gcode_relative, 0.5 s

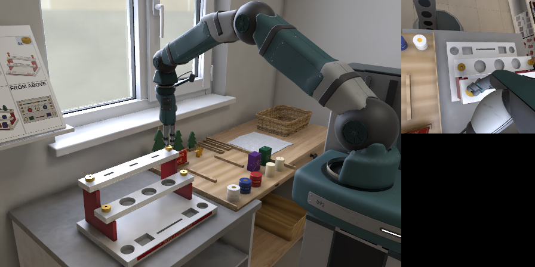R -6 -635 1033, -44 -41 -80, 59 54 -60, 96, tips 15 -12 123, 24 105 125, 7 107 125. Base. Camera 763 197 1439, -70 -63 -35, -68 73 3

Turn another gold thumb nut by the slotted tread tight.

G91 G1 X-11.5 Y33.9 Z-7.9 A-0.2 B-0.2 C-48.6 S96.0
M100 (index) 0.4 1.1 0.1
M100 (middle) -0.3 1.0 0.8
